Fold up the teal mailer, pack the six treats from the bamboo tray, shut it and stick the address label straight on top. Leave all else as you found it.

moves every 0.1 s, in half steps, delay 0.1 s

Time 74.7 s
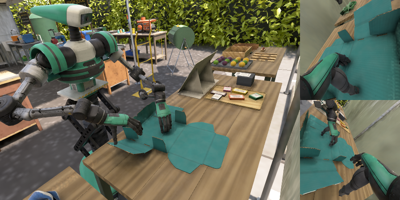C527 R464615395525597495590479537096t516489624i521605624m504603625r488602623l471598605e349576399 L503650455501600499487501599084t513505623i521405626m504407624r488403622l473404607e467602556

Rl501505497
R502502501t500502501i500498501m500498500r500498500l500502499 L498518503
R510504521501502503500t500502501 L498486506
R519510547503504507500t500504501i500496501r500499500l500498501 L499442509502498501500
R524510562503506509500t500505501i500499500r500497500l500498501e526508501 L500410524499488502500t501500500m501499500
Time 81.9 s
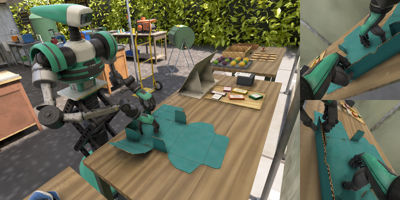C527 R483650446501600500598500522056t515511625i521583625m504581625r487584622l473586609e378598416 L483640486515599491417517553005t515458620i521440623m504435623r488434622l472432609e420618578

Rt501513499m500498500 L494504491500500500500t504483492i500511496m500504499
Rt501508499i500497500m500501500 L492504490t505484492
Rt501505500i500498501m500502501 L491504492t506481490i500514494m500503499
Rt501503500i500499501 L490504491i499515494
Rt501502500i500501500m500502500 Lt507478488i499521492m500507498r500504500l500504500
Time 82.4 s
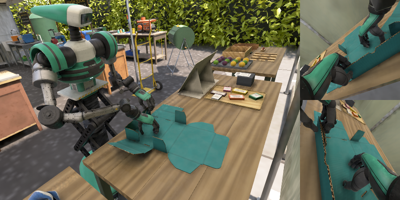C527 R483650446501600500598499522052t514512624i521579625m504580625r487584622l473586609e378598416 L482640486515598491417518552001t514455619i520439624m504439622r488436622l472434609e419618578

Rt501502500i500502500m500502500 L492506490r500505500l500505500
Rt501501500i500503500 L491506492t507477488r500505500
Rm500502501 Li500522491m500507498l500503500
Rt501501501 Lr500502500
Rt502500501 Lt508476487i503523491
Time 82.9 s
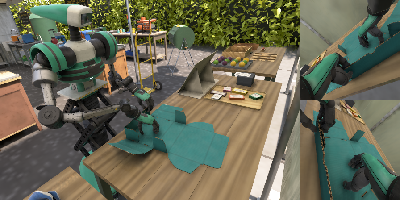C527 R483650446501600500598499522053t514512624i521579625m504580625r487584622l473586609e378598416 L481640486516598491417518552000t512455620i516440624m503440623r488441622l472440609e419618578

hold
Lt510474486m501508497r500502500l501501500
hold
L497508491t508479491i500519493m501507498r500505498l500501500
L500508493t507486495i501515495m501505499l500501500
L502508494t504492497i501508497m500502499r500502499
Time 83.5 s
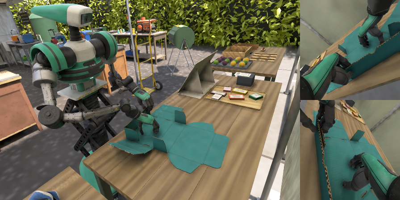C527 R483650446500600500598500522053t514512624i521579625m504580625r487584622l473586609e378598416 L482640486516598491417518552000t513456621i519440625m504441624r487443622l472441609e419618578

L503508495t500498499i500501500m500500499r500499501l500499500
L505508496t500499499i499500500l500499500
L506506499t500499499i500499500m500499500r500498500l500498500
Rt501499500 L509504501
L511504502t500500499i500499499m500499500r500498500l500498500
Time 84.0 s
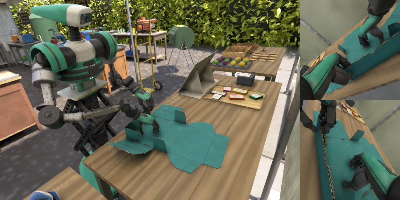C527 R483650446500600500597500522053t514513624i521580625m504581625r487584622l473586609e378598416 L482640486515598491417518553004t513458621i520438625m504440624r487441622l472440609e420618578

L512502503t500505500i500495500m499495500r500494500l500494500
L513502506t500516502i500489500m500490501r501490500l500491500
L513502506t501514502i501493500m500494501r500492500l500492500
L511500505t501518502i501490499m500491501r500490500l500490500
L509498504500502500500t501508501i501497500m500495501r500495500l500494500
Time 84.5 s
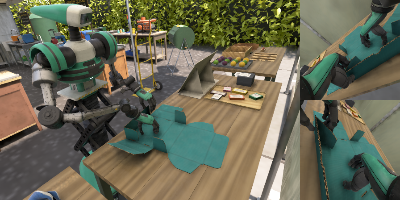C527 R483650446501600500597499522053t514512624i521579625m504581625r487584622l473586609e378598416 L485640487515598491417517553027t514471623i520428625m504432624r488432622l472431609e421618579

L510498507t500507501i500495501m500493501r500493500l500492500
L510498509500502500500t500504500m500495500
L512498511502504501500t500505500i500496500m500495500r500494500l500494500
L512498511502504501500i500497500
L513496513501504498500t500505501i500495500m500496500r500495500l500495500
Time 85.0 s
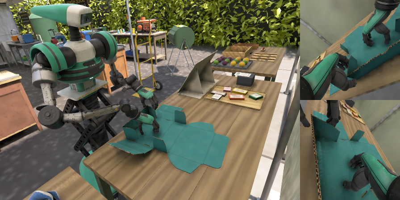C527 R483650446501600500597499522053t514512624i521579625m504581625r487584622l473586609e378598416 L487639490514599491418517555047t515483624i521421626m504422625r488423622l472420609e423617581

L513494516501506498500i500496500m500496500
L514492519500506500500t501505500i500496500m500495500r500495500l501496500
L512482522502506501500t501504500i500497500m500496500l500497500
L507464529502508501500t500505500m500496500r500496499l501498500e521484533
L503442531501510498500t500504500i500497500m500496500r500496499
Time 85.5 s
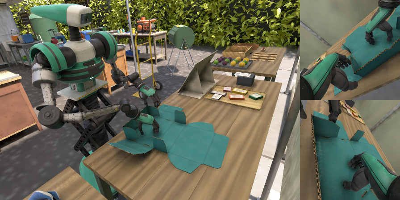C527 R483650446501600500597499522053t514512624i521579625m504581625r487584622l473586609e378598416 L490636495515598491421517559060t515490625i521415626m504416625r488416622l473413609e425615586

L499424523501512498500i500498500r500497500l500498500
L505432511503520499500t500502500i500498500m500497500r500497500
L522466500502528497500t500502500l500497499
L537494496501532496500t500502500i500498500r500498500l500497499
L542506495501534496500
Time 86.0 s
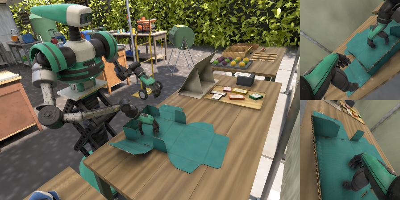C527 R483650446501600500597499522053t514512624i521579625m504581625r487584622l473586609e378598416 L492621499516598489435518574069t515495625i521412626m504411625r488411621l473411609e437609594

L542506495501536496500t500502500i500498500m500498500r500498500l499497499
L542506495499536494500r500499500
L542506495499534494500t500502500i500498500m500498500r500498500l500498499
L542506495499534494500
L542508495499534494500t500502500i500498500m500498500r500498500l500498499
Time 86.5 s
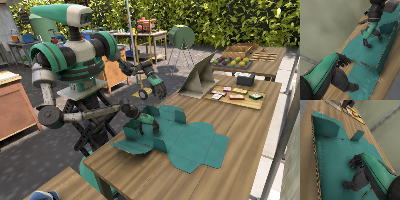C527 R483650446501600500597499522053t514512624i521579625m504581625r487584622l473586609e378598416 L503622498516597484464521591074t515497625i521409626m504409625r487408622l472408608e449602598

L543508497501534496500
L545514509501530496500t500503500i500497500m500497500r500498500l499495498
L552528530499524494500r500498500
L556542552499516497500t500503500i500497500m500497500r500497500l500495498
L553548567
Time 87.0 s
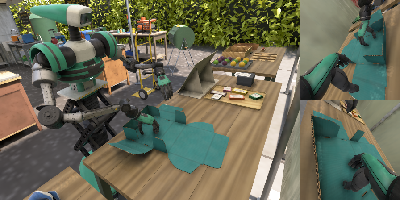C527 R483650446501600500597499522053t514512624i521579625m504581625r487584622l473586609e378598416 L514626500516597480489521597080t515500625i521406626m504406625r487406622l472406608e456597599

L542542560500502500500
L520524531
hold
L501502498
hold
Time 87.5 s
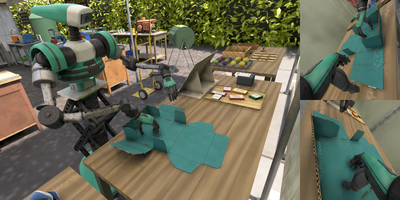C527 R483650446501600500597499522053t514512624i521579625m504580625r487584622l473586609e378598416 L522633512516597479493522597084t515502625i521404626m503404625r487404622l473403606e455596602

Lm501501500
Lt500502500i499498500m500511499r500506500l500501500
Lt500506499i497494499m501536486r500529494l501517504
Lt500508499i495492498m502548462r502550472l505545495
Lt500508498m502535455r502544454l507555470
Lt500504499i497496499m502514467r504523458l504535453
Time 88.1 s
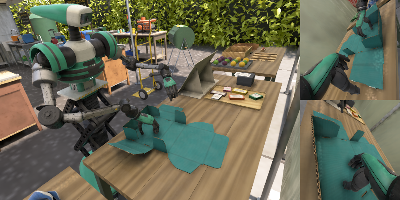C527 R483650446501600500597499522053t514512624i521579625m504580625r487584622l473586609e378598416 L522633512516597480493522597071t515510624i517397624m505450598r487447603l475439606e455596602

hold
Lm500501495l500499483
Lr500500494l501499494
hold
Lt500498501i500503501r500500498
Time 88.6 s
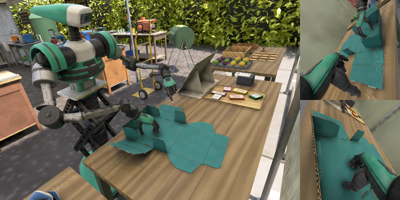C527 R483650446501600500597499522053t514512624i521579625m504580625r487584622l473586609e378598416 L522633512516597480493522597072t515512623i515394623m506456574r490460569l479461561e455596602

L503506499r500500499
L504510501t500495501i500505501
L503512502i500503501
L503512502t500496501i500504501
L503512502t500496501i500506501
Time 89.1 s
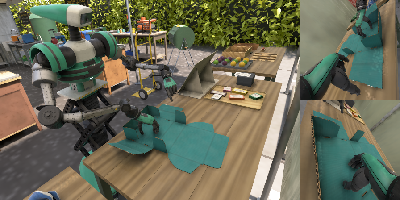C527 R483650446501600500597499522053t514512624i521579625m504580625r487584622l473586609e378598416 L522635512515597480493522597064t515507624i515399625m506456574r490460566l479461560e454596602

L504510501t500489502i500513502m500500498r500500498l500500498
L504510501t500496500i500503500m500500501r500501500l500501500
L503512502i500501499m500500501r500500501l500500501
L503512502t500501499i500499499m500500501r500500501l500500501
L503512502500498500500t500498499i500502499
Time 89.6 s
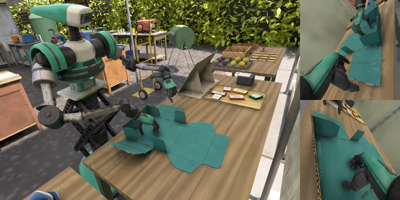C527 R483650446501600500597499522053t514512624i521579625m504580625r487584622l473586609e378598416 L522638513515597480493522597054t515501625i515407626m506457575r490460566l479461560e454597601

L503512502i500503499
L503512502t500497499i500505495
L503512502t500495496i500504495
L503512502t500491498i500505500m500500499r500500499
L503512502t501480499i501516499m500500497r500500497l500500498
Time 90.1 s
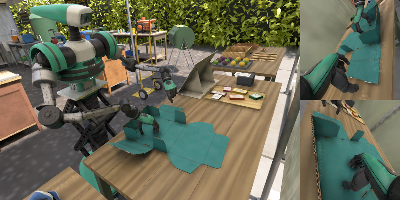C527 R483650446501600500597499522053t514512624i521579625m504580625r487584622l473586609e378598416 L523640514516597480492522597046t515496623i515414621m506456574r490460567l479461560e453597601

L503512502t500500498i500503492m501500500r499500500l501500500
L503512502t500503493i500498492m500500501r500500501l500500501
L504512501t499504490i499494493l500500501
L504514501t500499492i501501493
L503520502t501497492i501504493
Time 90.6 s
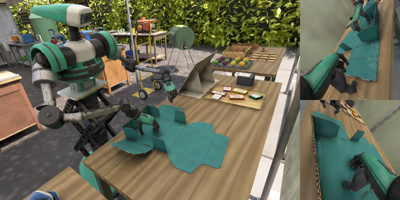C527 R483650446501600500597499522053t514512624i521579625m504580625r487584622l473586609e378598416 L523643515516597480492522597036t515489616i515419614m506456574r490460566l479461560e452598601

L502534501t501496496i500502499
L503546499t500491497i500507499m500500498r500500498l500500498
L503544499t500499498i500501499m500500501r499500500l501500500
L503536499t500498499i500502499m500500501
L501520498t500502499i500497500m500500501r500500501l500500501
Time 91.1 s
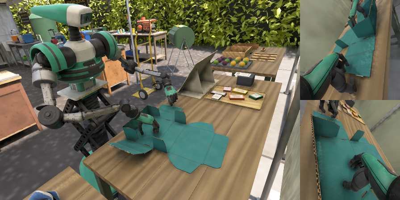C527 R483650446501600500597499522053t514512624i521579625m504580625r487584622l473586609e378598416 L524653516516597479492522597026t516482607i516425608m506457574r490460566l479461559e451601598

Lt500502500i500498500
hold
Lt501503500
L499514497
L497512491t501503501
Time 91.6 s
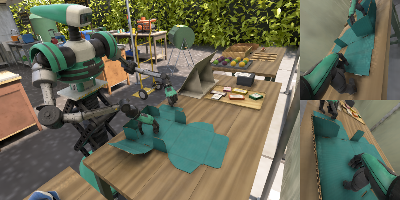C527 R483650446501600500597499522053t514513624i521580625m504581625r487584622l473586609e378598416 L524653516516597480492521597028t516482606i516423608m506456574r490460566l478461560e451601598

L491512482t501503501
L487510477
L487508477
L491500484496500502500t503501500
L496490492492502504500
